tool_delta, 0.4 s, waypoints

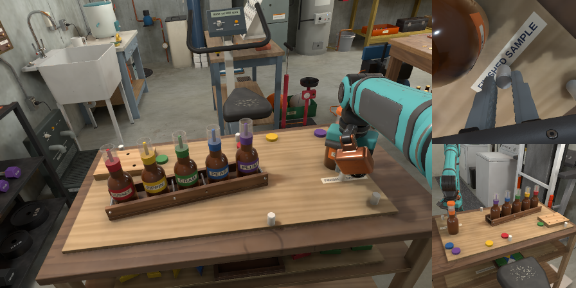R 309 497 570, 0 100 0, 84 0 -55, 18. Camera 553, -5 56 83, 100 8 0

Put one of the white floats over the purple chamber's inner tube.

R473446398500500551497
